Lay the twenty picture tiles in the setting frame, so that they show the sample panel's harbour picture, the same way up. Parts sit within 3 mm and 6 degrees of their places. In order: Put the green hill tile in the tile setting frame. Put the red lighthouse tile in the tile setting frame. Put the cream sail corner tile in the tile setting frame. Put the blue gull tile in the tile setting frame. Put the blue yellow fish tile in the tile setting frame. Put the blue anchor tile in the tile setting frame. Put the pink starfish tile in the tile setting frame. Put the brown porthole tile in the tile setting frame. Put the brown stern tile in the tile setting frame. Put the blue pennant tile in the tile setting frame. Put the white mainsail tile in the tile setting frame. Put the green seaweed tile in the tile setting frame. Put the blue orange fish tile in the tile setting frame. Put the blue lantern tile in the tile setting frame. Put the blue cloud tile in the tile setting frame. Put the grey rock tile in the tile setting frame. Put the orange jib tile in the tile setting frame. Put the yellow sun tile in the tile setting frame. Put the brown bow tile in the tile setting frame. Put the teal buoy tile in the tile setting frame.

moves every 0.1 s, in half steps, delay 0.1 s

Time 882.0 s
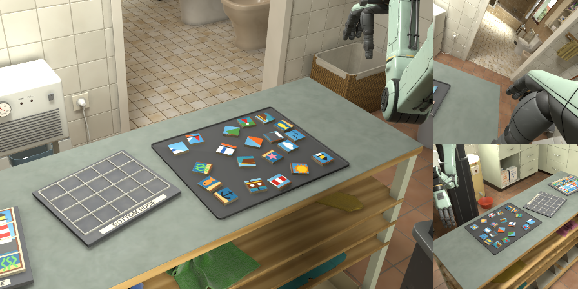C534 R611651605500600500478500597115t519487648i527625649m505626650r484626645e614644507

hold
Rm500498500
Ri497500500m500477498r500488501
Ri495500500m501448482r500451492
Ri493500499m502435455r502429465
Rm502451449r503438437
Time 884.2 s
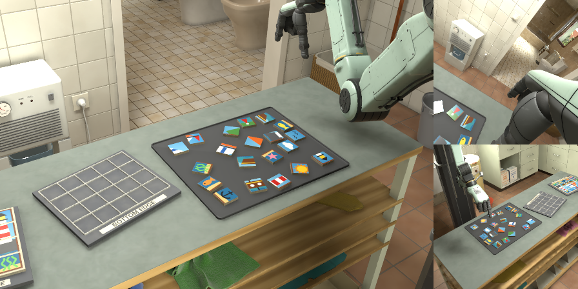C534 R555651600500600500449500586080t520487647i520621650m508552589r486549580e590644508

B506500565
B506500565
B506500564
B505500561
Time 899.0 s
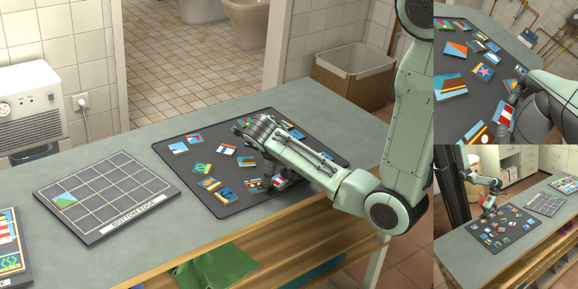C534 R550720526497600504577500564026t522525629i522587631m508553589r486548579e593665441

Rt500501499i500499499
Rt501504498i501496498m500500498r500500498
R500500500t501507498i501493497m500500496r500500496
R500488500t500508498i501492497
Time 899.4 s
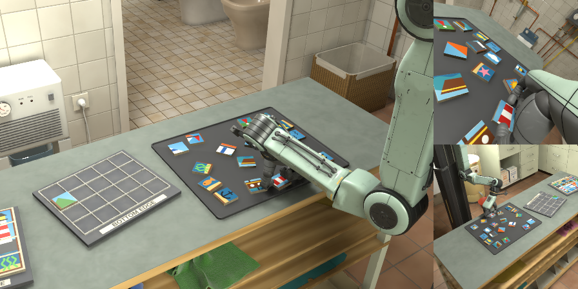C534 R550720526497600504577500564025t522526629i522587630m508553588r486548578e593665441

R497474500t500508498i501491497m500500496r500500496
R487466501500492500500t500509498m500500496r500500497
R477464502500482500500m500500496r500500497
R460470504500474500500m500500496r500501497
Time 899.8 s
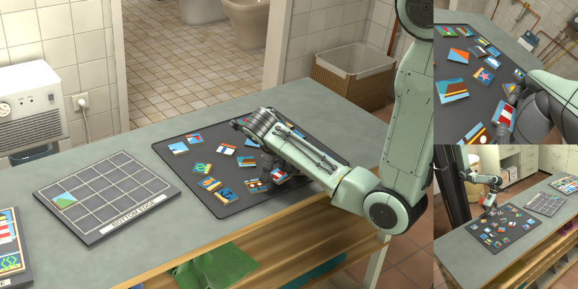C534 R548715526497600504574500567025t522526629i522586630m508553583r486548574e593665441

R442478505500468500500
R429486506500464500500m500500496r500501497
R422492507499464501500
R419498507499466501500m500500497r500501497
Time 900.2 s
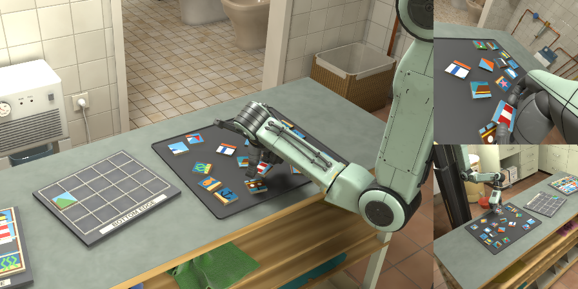C534 R535710527496600503555500583025t522526629i522586630m508553579r486550570e590665443

R418498508500466500500m500501498
R416500506500464500500
R419500507500464503500i501491498r500501499
R419498507500464503500
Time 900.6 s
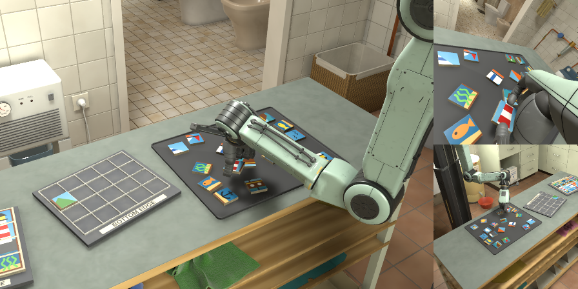C534 R516710529496600501531500595025t522526629i522586630m508554576r486550568e584665448

R419500507500464503500
R418500508501466501500
R418500508501466501500
R419498507499464501500
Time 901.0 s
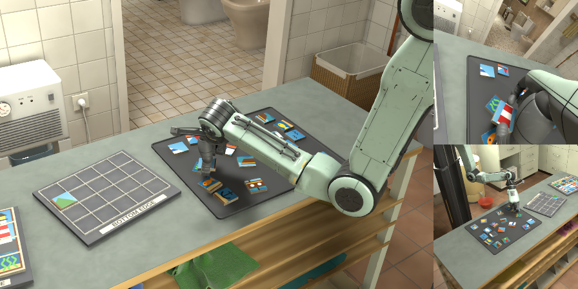C534 R498710530496600501504500600025t522526629i522586631m508554576r486551567e576664453

R419500507499464501500
R418500508500464503500
R418500508500464503500
R419498507501466501500
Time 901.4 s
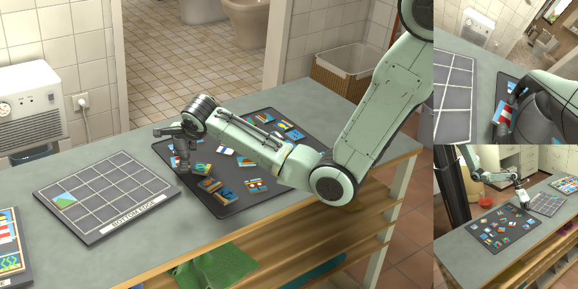C534 R479710532496600499477500597025t522526629i522586631m508554576r486551567e567662458

R419498507501466501500
R418502508500464503500
R420506508500464503500
R429510508499466501500
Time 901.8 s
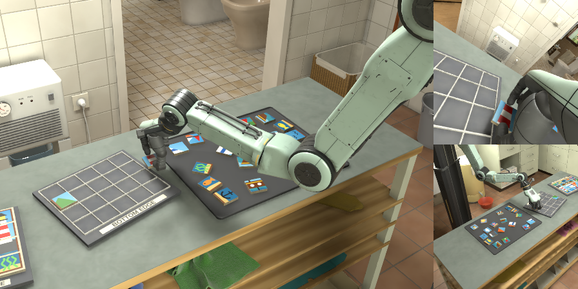C534 R461710533496600498451500587025t522526629i522586631m508554576r486551567e557658464

R439512507499466501500
R453512505500472503500
R470512503500480503500
R486508502500488503500
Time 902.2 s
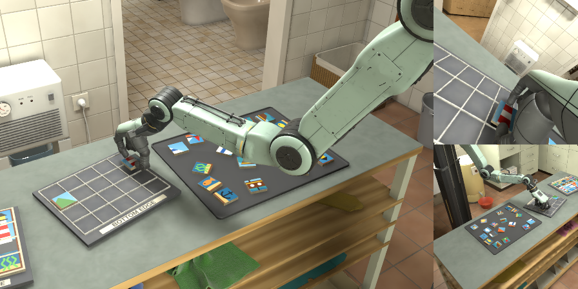C534 R448713534497600497432500574025t522526629i522586631m508554576r486551567e547653471

hold
hold
hold
R501508501500502500500
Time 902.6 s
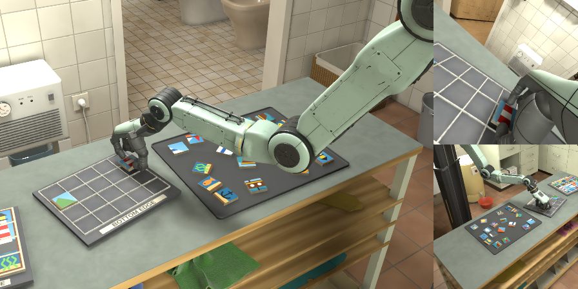C534 R447714535496600496430500571025t522526629i522586631m508554576r486551567e546652472

R504514502
R503514500500502500500
R501512501
R500510500
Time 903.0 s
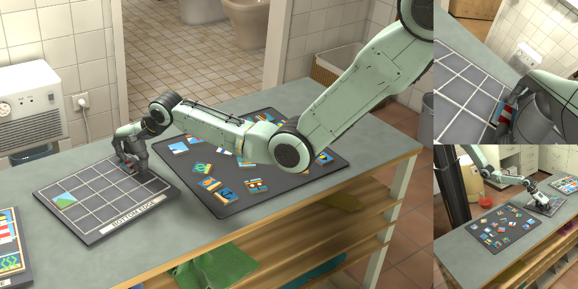C534 R448717535496600496431500572025t522526629i522586631m508554576r486551567e547652472

R500506500
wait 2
Rt500505499i501496499
Rt500499500i500499500
Ri500501500
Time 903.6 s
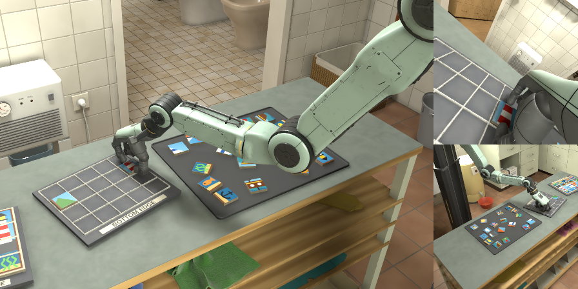C534 R448717535496600497431499572025t522525629i522586631m508554576r486551567e546652472

R500500500t500499500
R500490500t500499500i500502500
R501478501t499497500i499504500m500499504r500499504
R510474507500502500500m500498508r500499506
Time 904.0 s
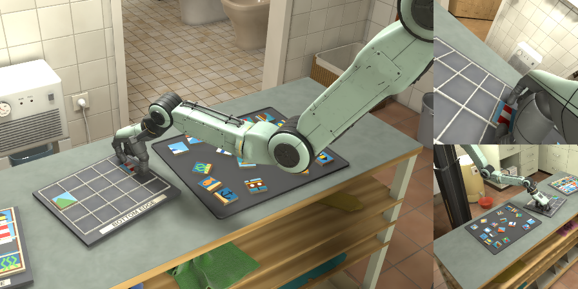C534 R448717535496600496431500572027t522524629i522587631m508554576r486551567e547652472

R522476518499506501500t500499499m500498509r500499506
R534480531497510503500i500500499m500500508r500499507
R546484542497514503500m500501506r500499506
R556488552499514501500r500499505
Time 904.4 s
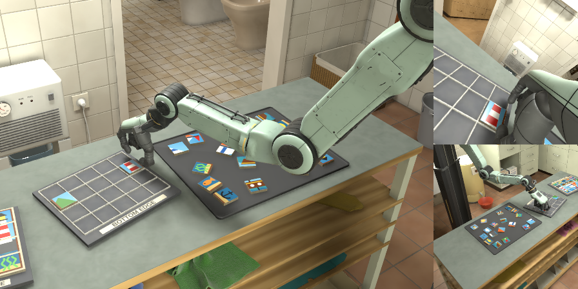C534 R452712539495600496434500575029t522522629i522590631m508552585r486550574e549653472

R564494555499514501500m500500502r500499503
R567502558497514503500
R567510558497514503500
R560516553499514501500
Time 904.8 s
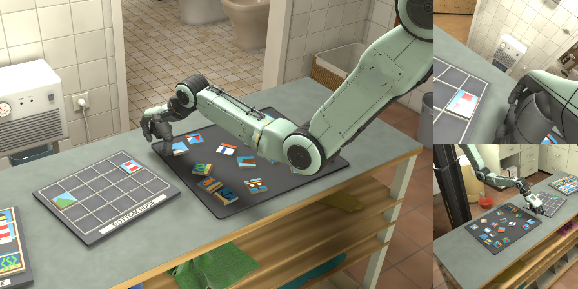C534 R466710551492600495443500582029t522523628i522590630m508553589r486548580e556655474

R552522545499514501500
R538526533500512503500
R525528521501508501500
R512524510500504500500
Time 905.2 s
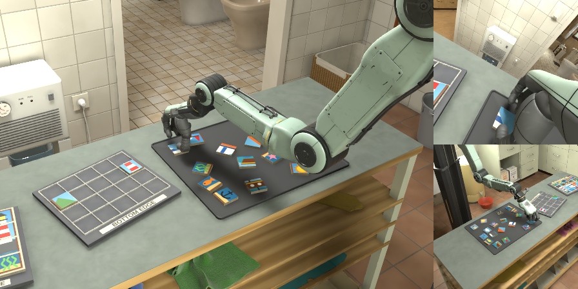C534 R477715561489599494451500587029t522523628i522590630m508552589r486548580e560656476

R503520503500502500500
R500516500
R499512499
hold
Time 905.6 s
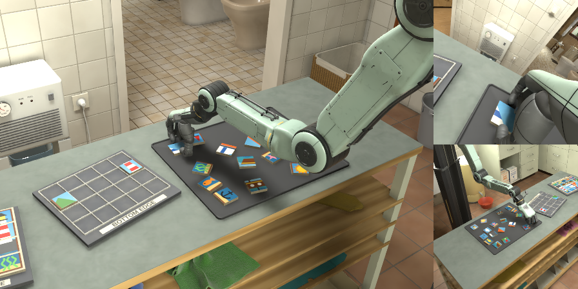C534 R479720562489599494453500588029t522523628i522590630m508552589r486548580e560656477

R500500500
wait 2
R499500499t500502500i500499500
R497500497t500505500i500495500
hold
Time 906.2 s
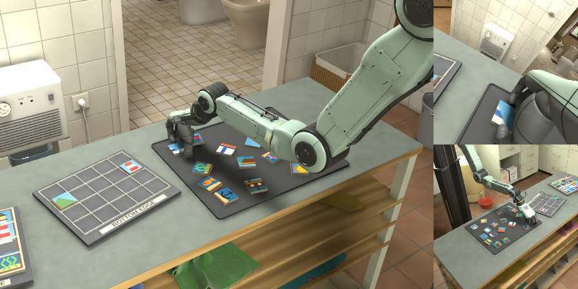C534 R479720562489599494453500588029t522523628i522590630m508552589r486548580e560656477

Rt500505500i500495500
Rt500501500i500499500
R500498500t501504499i501496499m500500498r500500498
R500488500t501507498i501493498m500500496r500500496
R499474499i501492497
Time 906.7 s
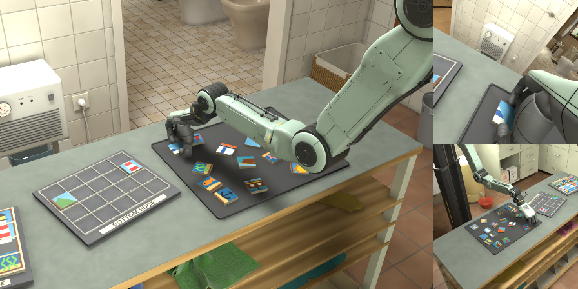C534 R479720562489599494453500588025t522526629i522587631m508552589r486548579e560656477

R489464491500496500500t500509498i501491497m500500496r500500496
R480464481500494500500m500500496r500500497
R463470469500492500500m500500496r500500497
R451480458500490500500m500500496r500501497
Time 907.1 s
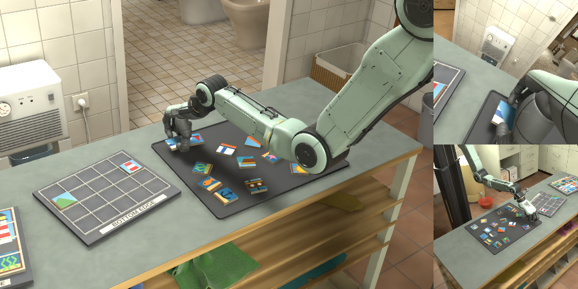C534 R476713559489599494451500587024t522526629i522587631m508553584r486548574e560656476

R440486447500488500500
R433492439500486500500m500500496r500501497
R430496436500488500500
R430500436500488500500m500501497r500501497
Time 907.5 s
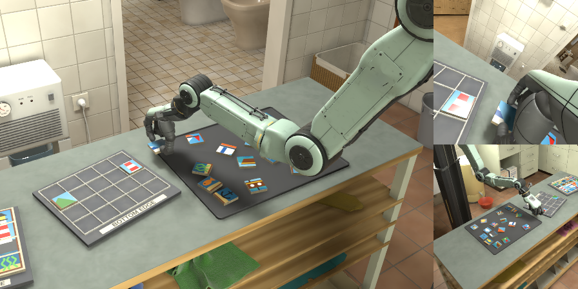C534 R464710548490599494443500582024t522526629i522587631m508553579r486549571e555655473

R430502436499488501500
R430504439499488501500
R439510445500488500500m500501499r500502499
R447510451500488500500
